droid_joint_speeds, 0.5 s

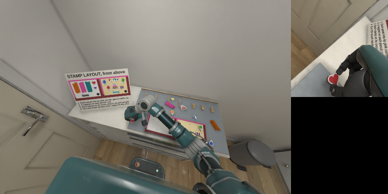R joints 30 9 -59 97 55 -77 -43, 356 171 65, 1 0 -100, -26 96 0, 11, tips 15 28 124, 15 64 125, 6 45 63, -10 43 56, -22 42 51. Torso joints 835. Base. Head 14 54. Camera 124 17 696, 57 14 -81, 24 -97 0

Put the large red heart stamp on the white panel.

[-0.40, 0.24, 0.31, 0.55, -0.77, 0.06, 1.08, 1.00, 0.000, 0.000, 0.000, 0.000, 0.000, 0.000, 0.000, 0.000, 0.000, 0.000, 0.000, 0.000, 0.000, 0.000, 0.000, 0.001, 0.000, 0.000, 0.000, 0.00, 0.00]
